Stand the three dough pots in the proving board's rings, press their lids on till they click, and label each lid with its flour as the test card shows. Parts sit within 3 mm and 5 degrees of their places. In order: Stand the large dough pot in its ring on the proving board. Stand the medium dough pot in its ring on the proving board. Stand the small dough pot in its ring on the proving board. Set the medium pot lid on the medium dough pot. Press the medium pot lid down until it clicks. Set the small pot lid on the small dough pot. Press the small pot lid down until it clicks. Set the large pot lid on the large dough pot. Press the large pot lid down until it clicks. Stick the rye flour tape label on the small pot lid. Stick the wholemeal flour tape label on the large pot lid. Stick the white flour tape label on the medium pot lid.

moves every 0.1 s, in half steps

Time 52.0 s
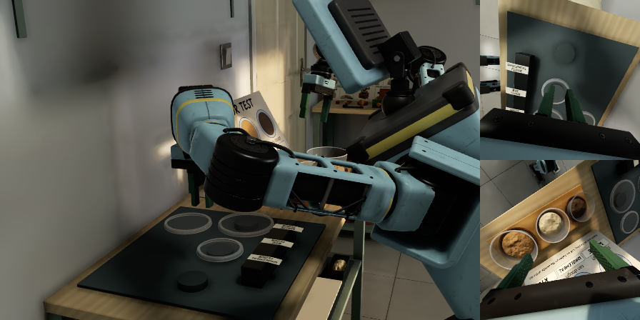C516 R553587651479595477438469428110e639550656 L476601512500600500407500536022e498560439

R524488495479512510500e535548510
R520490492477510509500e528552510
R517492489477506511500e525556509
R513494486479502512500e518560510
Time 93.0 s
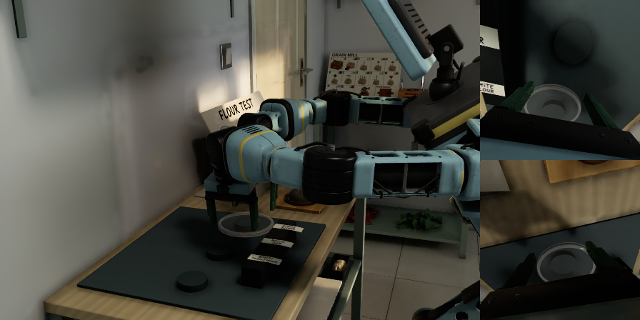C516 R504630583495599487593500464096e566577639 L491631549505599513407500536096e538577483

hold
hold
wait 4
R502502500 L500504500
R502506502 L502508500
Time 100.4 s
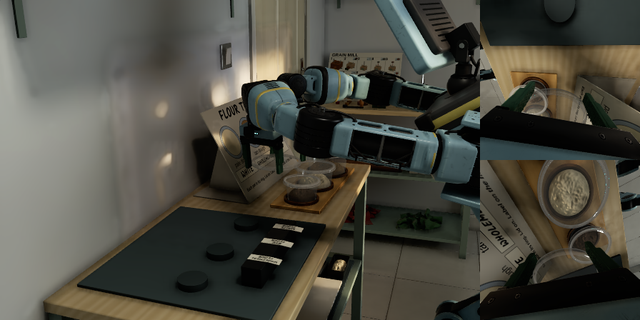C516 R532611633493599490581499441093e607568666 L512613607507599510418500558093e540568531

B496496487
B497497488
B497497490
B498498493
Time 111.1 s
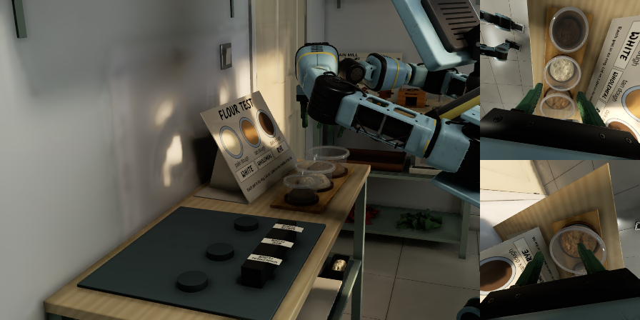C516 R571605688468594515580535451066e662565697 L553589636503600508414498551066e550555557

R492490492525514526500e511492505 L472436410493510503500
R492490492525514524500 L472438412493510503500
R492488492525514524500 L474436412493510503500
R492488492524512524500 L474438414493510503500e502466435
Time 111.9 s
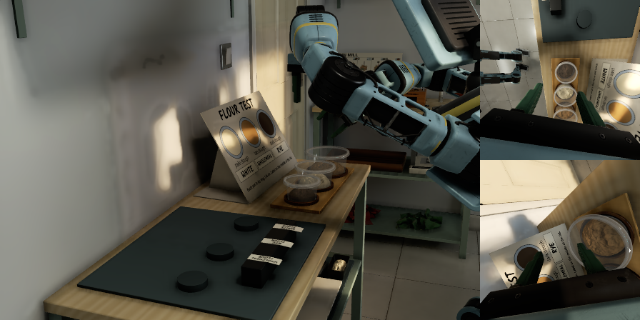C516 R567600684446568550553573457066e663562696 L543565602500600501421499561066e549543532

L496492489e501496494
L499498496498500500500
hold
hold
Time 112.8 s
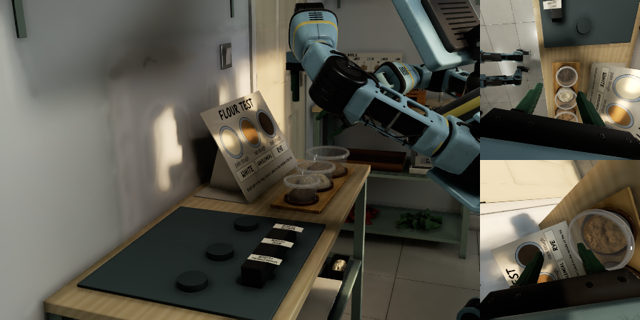C516 R565600681446567550552574458066e661562694 L541564598500600500421500561066e549543528

B495516511
B494519514
B493523516
B491525518
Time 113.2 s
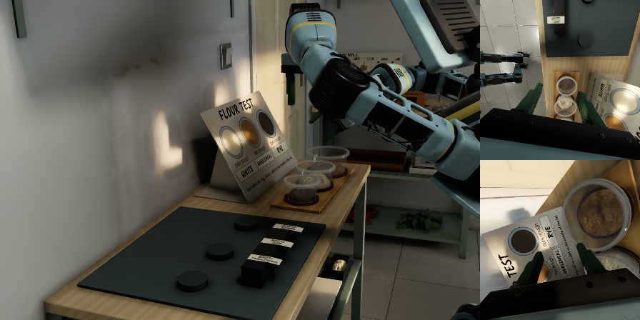C516 R558600669444567548554574460066e652562685 L537564584500600500418500558066e548543515

B490528519
B489530521
R500498498 B489532523
B488534524
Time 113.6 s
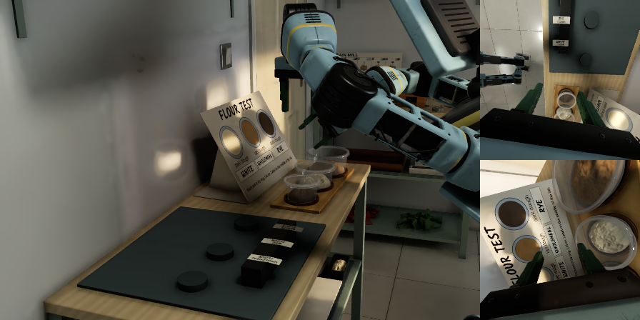C516 R547600648441567545556574463066e641562671 L532564562500600500415500553066e547543494

B488536525
B487537526
B487538527
B486539528
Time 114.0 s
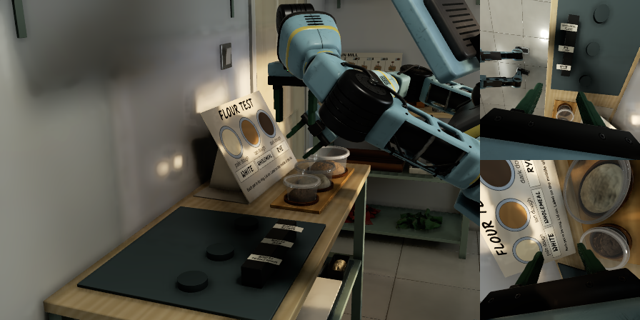C516 R536600622437567540559574468066e627562651 L527564535500600500411500546066e547543468

B486539528
B486539528
B486539528
B487538527
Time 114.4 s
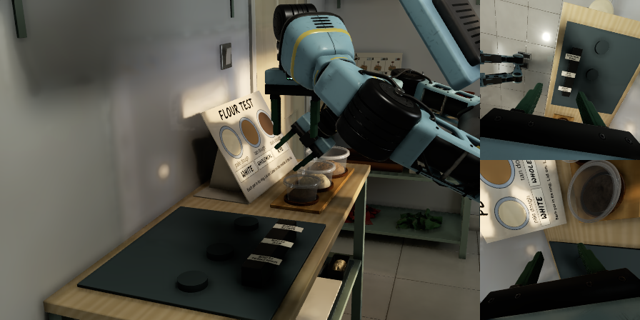C516 R526600593434567535561574473066e614562630 L524564505500600500408500538066e550543440

B487536526
B487536525
B488534524
B489532523
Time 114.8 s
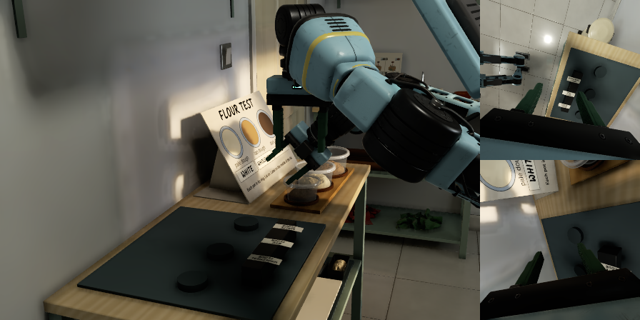C516 R519600566432567530563574478066e604562609 L524564478500600500405500531066e555543416

B490530522
B491527519
B492524517
B493521515
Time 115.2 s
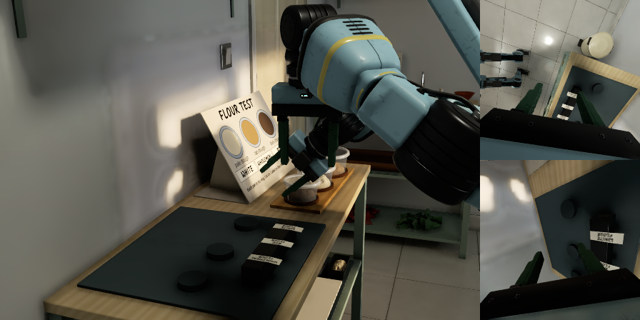C516 R515600544430567526564574481066e598562593 L525564457500600500403500525066e559543397

B494518513
B495515510
B496511508
B497508506
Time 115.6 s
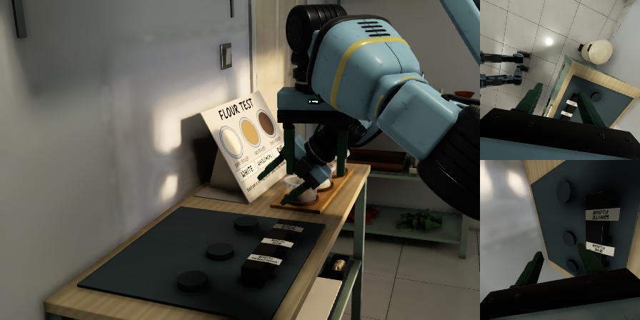C516 R513600532429567523565574484066e594562584 L527564446500600500403500522066e563543386

hold
hold
hold
hold
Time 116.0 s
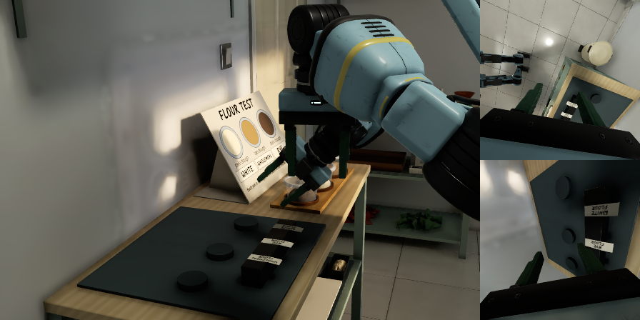C516 R513600531429567523565574484066e594562583 L527564445500600500402500522066e563543385

hold
hold
R508504493501500504500
R518508485502502509500
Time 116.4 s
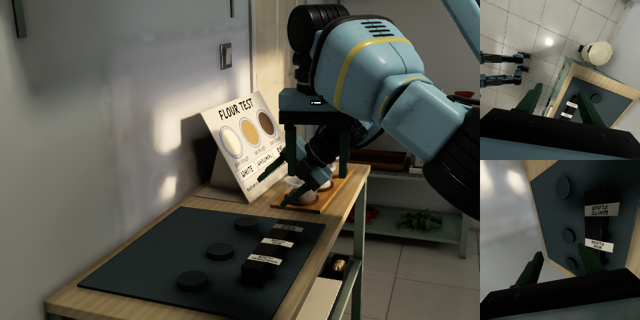C516 R514600530429566523564575484066e594562583 L527564445500600500402500522066e563543385

R535516473503504515500
R548524459504506521482
R558532451507508526500
R558536449506508528485e469516456
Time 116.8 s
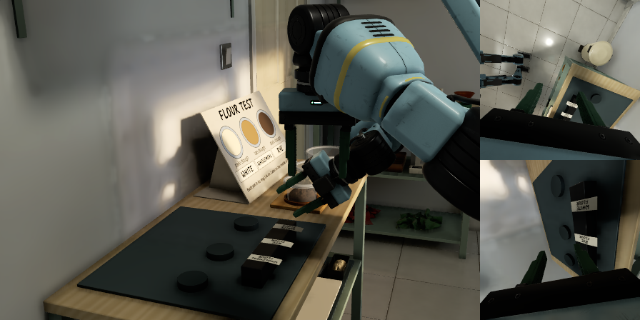C516 R523605523421554528552584484048e591565579 L527564445500600500402500522066e563543385

R546542459505506524500
R528544473504506517500
R509544488
R497540497
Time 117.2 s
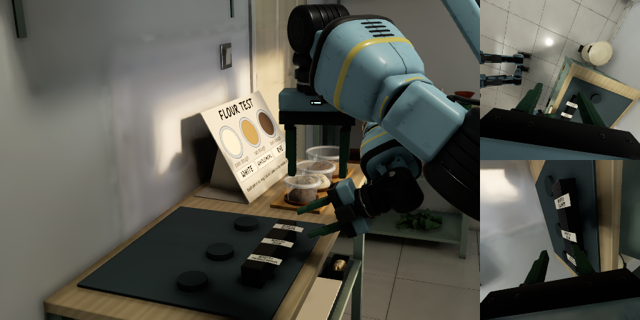C516 R530615516415542533540591485045e586571572 L527564444500600500402500522066e563543385

R491528502500500500500
R493516503
R498508502
hold
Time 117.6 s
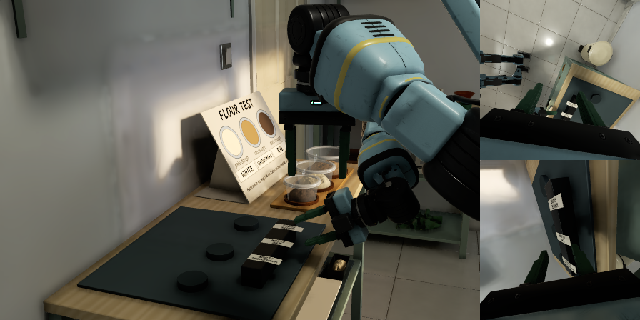C516 R528619517415542532539591485045e585573571 L527564445500600500402500522066e563543385

hold
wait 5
R498504502
R493506503
R489512506
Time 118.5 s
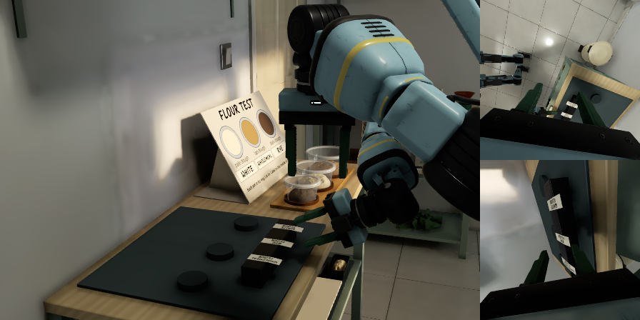C516 R528619517415542533540591485045e585574572 L527564444500600500402500522066e563543385

R484516507
R477520509
R473520511e500504500
R475518511
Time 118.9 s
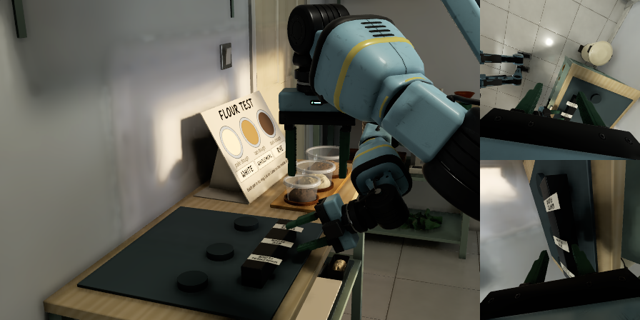C516 R523623519416542533540591485045e585576572 L527564445500600500402500522066e563543385

R477512509
R484510507
R491504504
hold
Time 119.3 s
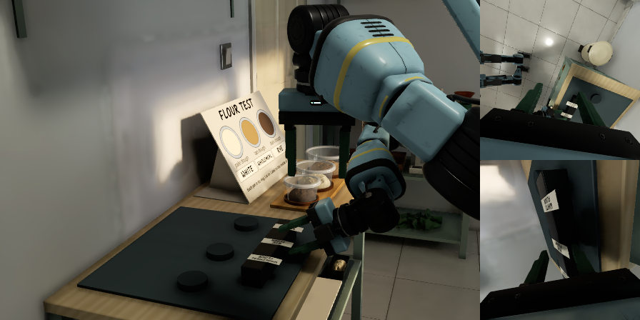C516 R520625520415542533540591485045e585577572 L527564445500600500402500522066e563543385

hold
R500500500500502500460
R498500500500502500460
R498500500500500500460
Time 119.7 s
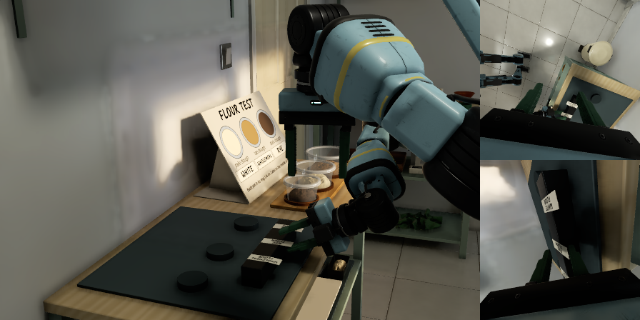C516 R519625521416542533539591484025e585577572 L527564444500600500402500522066e563543385

hold
hold
hold
R500500500
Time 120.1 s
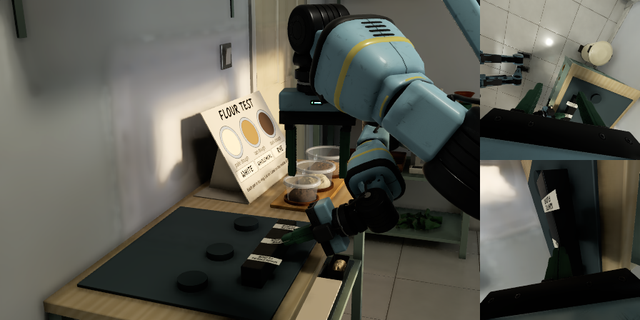C516 R519625521416542533539591485000e585577572 L527564444500600500402500522066e563543385

hold
hold
hold
R500494500
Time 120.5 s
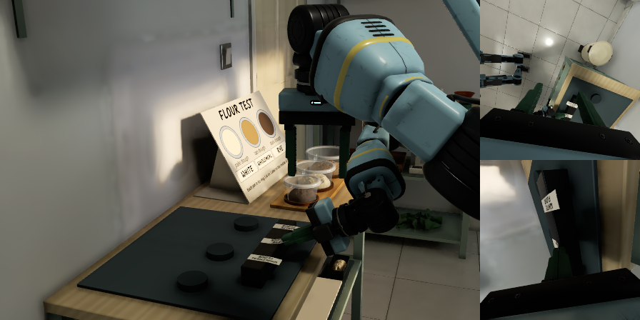C516 R520625520416542533539591485000e585577572 L527564445500600500402500522066e563543385

R500486500
R500472500
R500462502
R501456513496504499500
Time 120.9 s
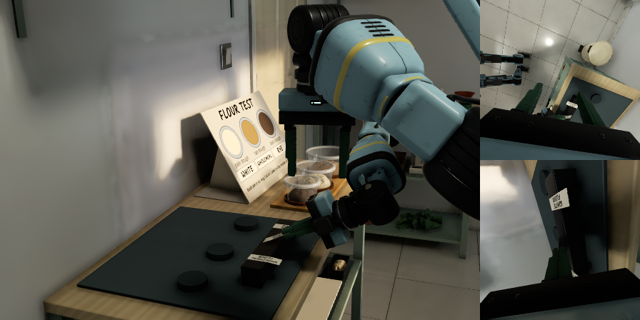C516 R520620521416542533539591485000e586574573 L527564444500600500402500522066e563543385

R502456527493508496500e516470522 Le500500502
R506462548487512493500
R510472566481518492500
R511484580478524489500
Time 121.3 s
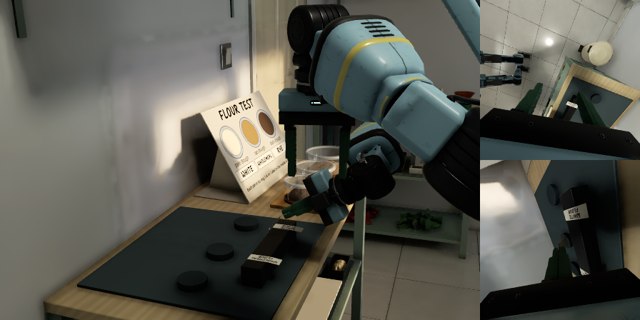C516 R521612530421549536541587472000e591570581 L527564444500600500402500522066e563543385

R511488588474526486500e543496556 Le500500500
R515490589474528488500e546494553
R518490588476530489500e545496549
R517492583478530489500e537500537
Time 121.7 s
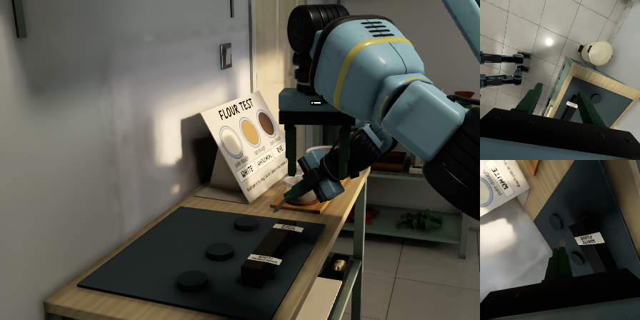C516 R524610549434563540541576449000e600569592 L527564445500600500402500522066e563543385

R517490581480532489500e534500532
R518492580480534488500e532500530
R518492578482534488500e529498525
R520492576482534490500e528500522
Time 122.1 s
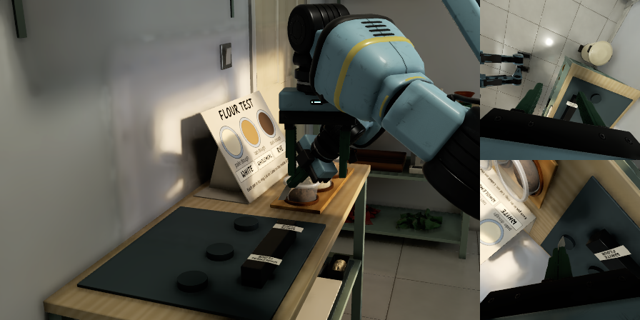C516 R528608566450574544531563429000e607569599 L527564445500600500402500522066e563543385

R520492576482534490500e526500520
R518492576482534488500e519500514
R519492574484534488500e518498512
R519492572488536489500e514496509
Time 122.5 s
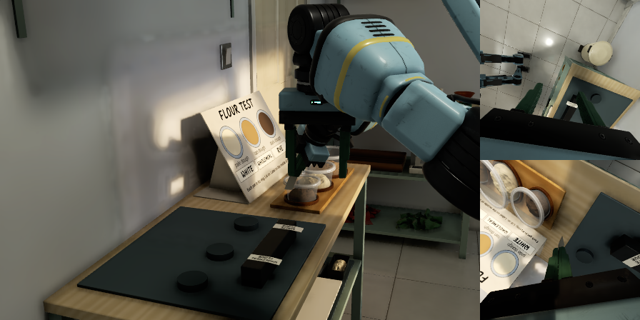C516 R532606582467584544516550415000e612569602 L527564445500600500402500522066e563543385

R520494570492538490500e507494504
R516494567494538489500
R516494567494538489500
R518494567494538489500
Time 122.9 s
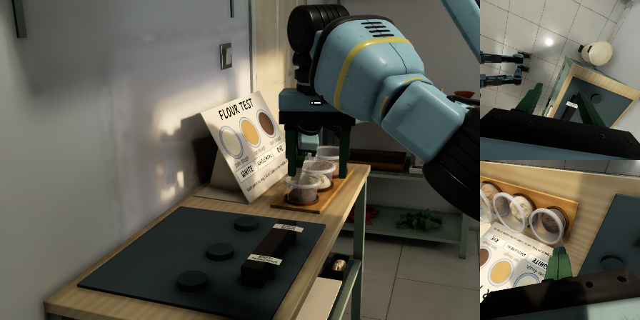C516 R536605597487588545496545411000e613568603 L527564444500600500402500522066e563543385

R519496565494538489500
R519494565494538489500
R517494563494538489500
R515502554494532490500
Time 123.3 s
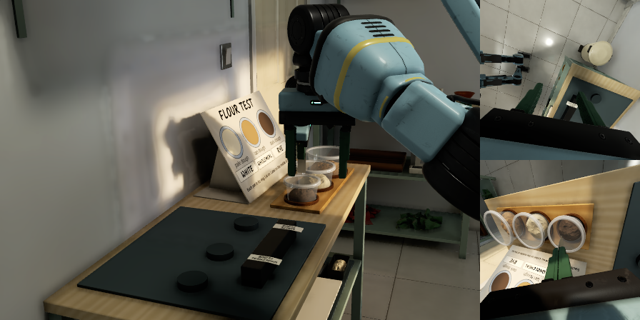C516 R540604611507591541474541413000e610568601 L527564445500600500402500522066e563543385

R511510543495526495500
R506522528495518497500
R501530513490512500500
R498532500485506505500e507512506
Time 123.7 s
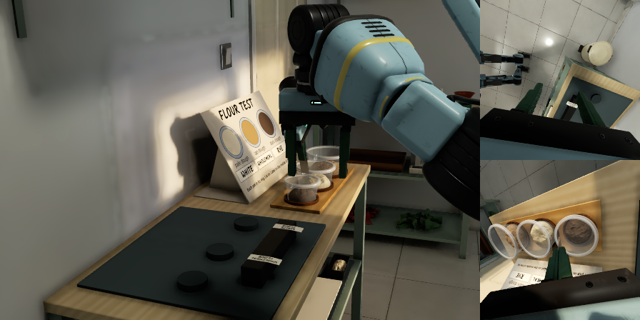C516 R541608617515593534462537415000e608570600 L527564444500600500402500522066e563543385

R497528493479502510500e515510514
R496522489472500514500e519508518
R494516489468500516500e521510517
R494512490470500514500e520514512
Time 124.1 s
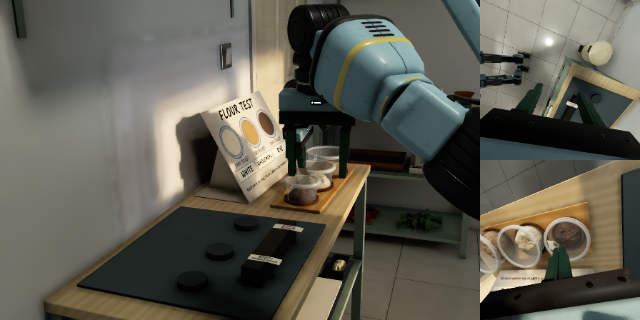C516 R540613615507599515459516410000e612572603 L527564444500600500402500522066e563543385

R496510491475500511500
R497506493482500508500
R499504496489500506500
R498500498
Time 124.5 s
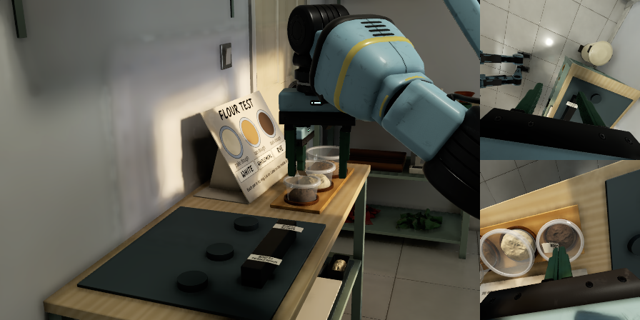C516 R539614614500600501459501409000e614574605 L527564445500600500402500522066e563542385

hold
hold
hold
hold
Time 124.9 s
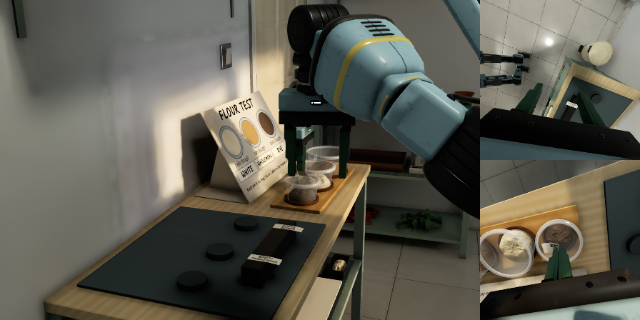C516 R539614614500600500459500409000e614574605 L527564444500600500402500522066e563542385

hold
R502500502
hold
hold
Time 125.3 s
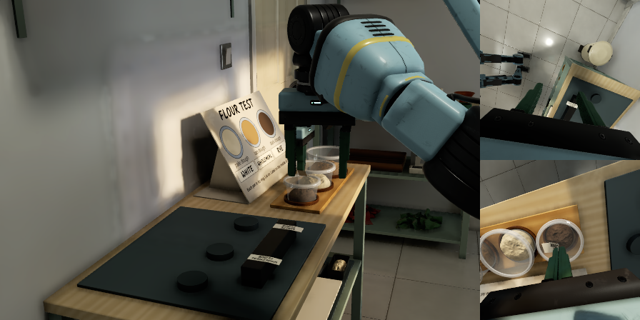C516 R540614614500600501459500409000e615574605 L527564444500600500402500522066e563542385

hold
hold
hold
hold
R498502498
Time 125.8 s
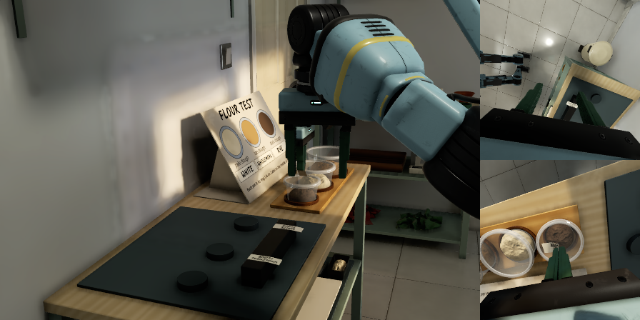C516 R540614614500600501459500409000e615574605 L527564445500600500402500522066e563542385

hold
R497504495
R497506493
R497510493
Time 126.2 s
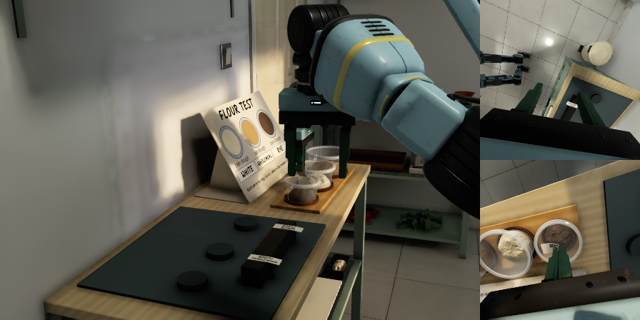C516 R539615613500600501459500409000e614575605 L527564445500600500402500522066e563542385

R497512493
R497514493
R499514496
R499514496
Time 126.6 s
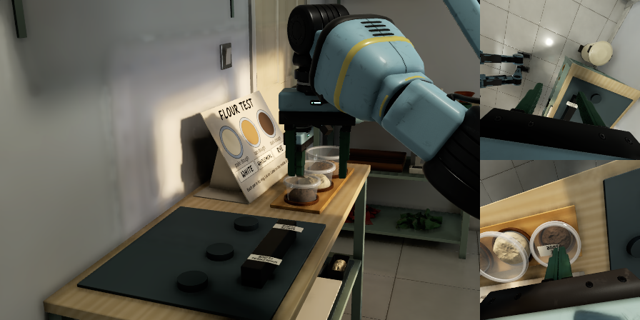C516 R539618612500600501459501409000e614576605 L527564445500600500402500522066e563542385

R498512498
R500508500
R500504500
hold
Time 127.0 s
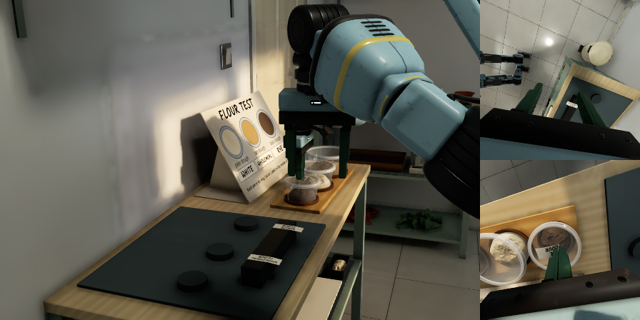C516 R538620612500600501459500409000e614577605 L527564444500600500402500522066e563542385

hold
R500500500498500500520
hold
R500502500500500500500
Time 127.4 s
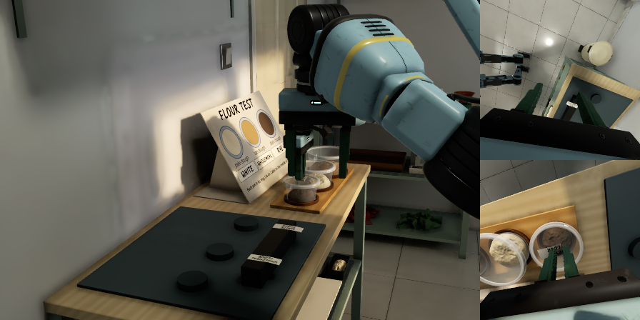C516 R538620612500600500459500409020e614577605 L527564445500600500402500522066e563542385

hold
R500500500
R500500498
R499502496
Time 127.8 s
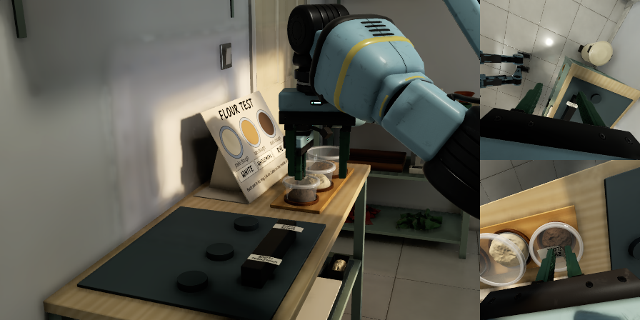C516 R538620611500600500459500409020e614577605 L527564445500600500402500522066e563542385

R497506493
R496508491
R495508493
R497508493
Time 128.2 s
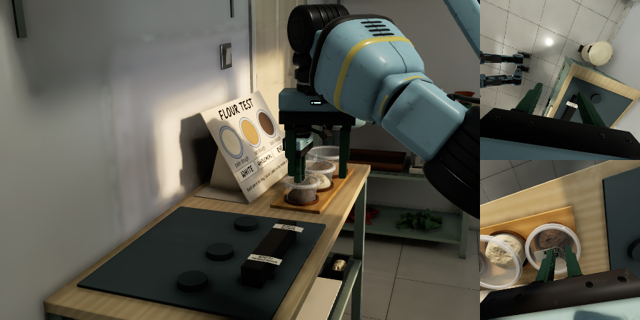C516 R538621610500600500459500409020e614578605 L527564444500600500402500522066e563542385

R499506496
R498508498
hold
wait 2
R498504498
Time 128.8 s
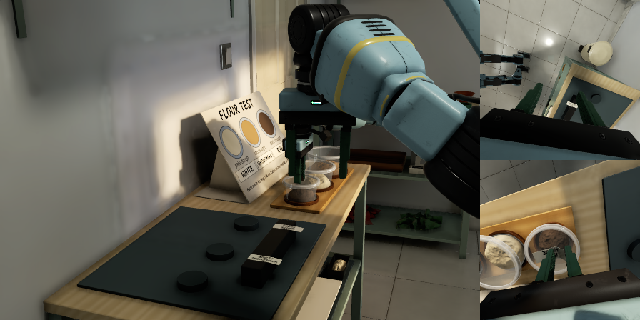C516 R538621610500600501459501409020e614578604 L527564444500600500402500522066e563542385

hold
R498504498498500500517
hold
hold
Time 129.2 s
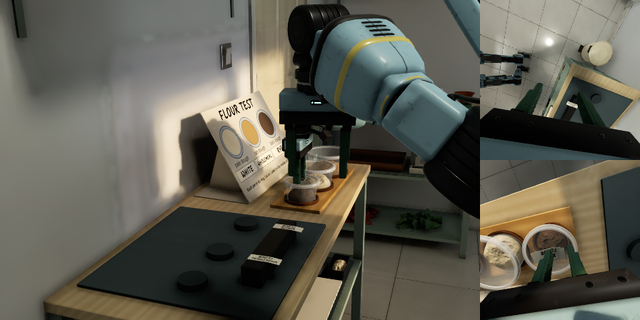C516 R537621609500600500459500409036e613578604 L527564444500600500402500522066e563542385

R502504502500500500500
hold
R502500502
R501496504
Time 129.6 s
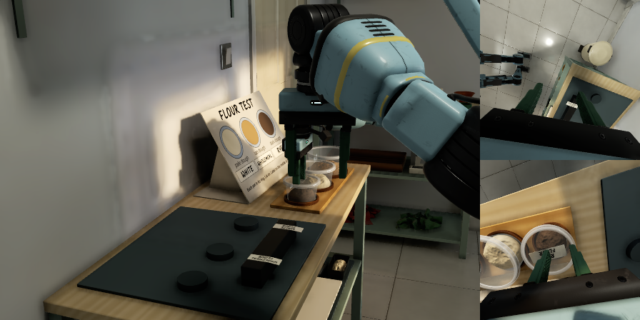C516 R537621609500600500459500409037e613578604 L527564444500600500402500522066e563542385

R503490507
R504486509
R507490516
R510496521
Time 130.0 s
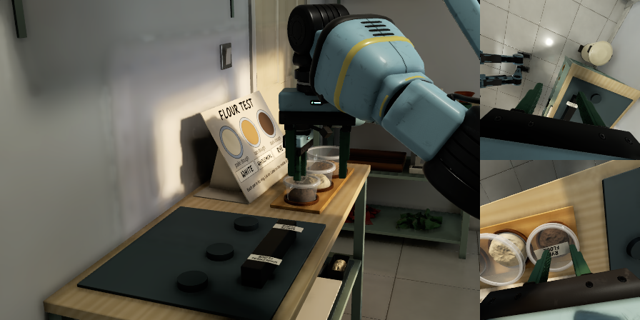C516 R538619611500600500459500409037e614577605 L527564444500600500402500522066e563542385

R508504518
R505510513
R505514507
R502516502
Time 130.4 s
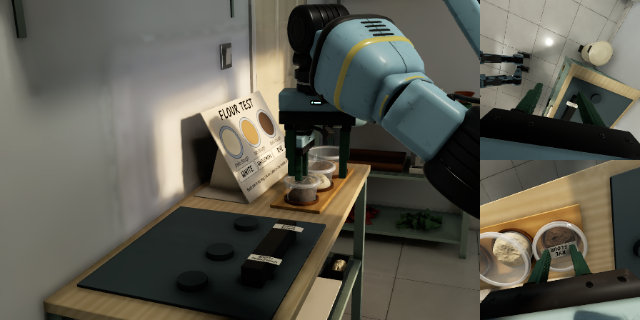C516 R540621614500600500459500409037e615578606 L527564444500600500402500522066e563542385

R500512500
R500510500
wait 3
R498510498
R499510496
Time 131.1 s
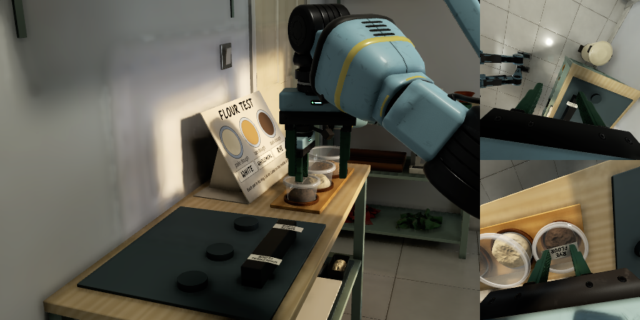C516 R540621614499600500459500409037e616578606 L527564444500600500402500522066e563542385

R497510493
hold
R497510493
hold
hold
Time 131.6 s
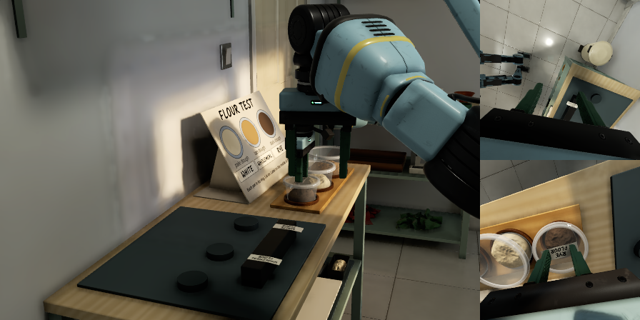C516 R540621614500600500458500409037e615578606 L527564444500600500402500522066e563542385

hold
R499502496
R499492496
R498470498
R499448496500498500500e499470496
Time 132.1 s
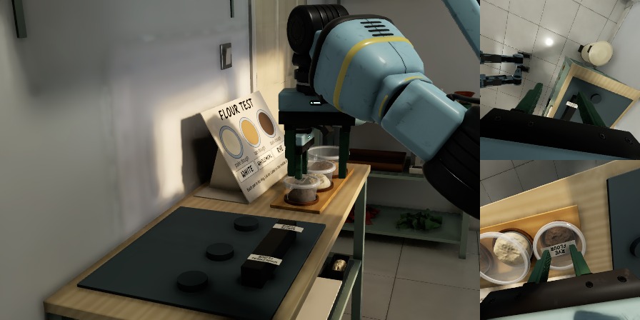C516 R539617613500600500459500409037e615577605 L527564444500600500402500522066e563542385

R498444483503492505500
R495452466507486508503
R491468445510478512500
R487486426511472517503
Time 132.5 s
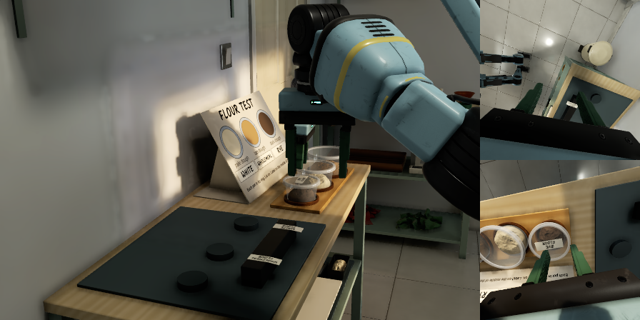C516 R538609604492600505471503404043e616573606 L527564445500600500402500522066e563543385

R486498413512466519500
R485502407514464519500
R486502405514464519500e500502500
R486502403516464522503e495498497
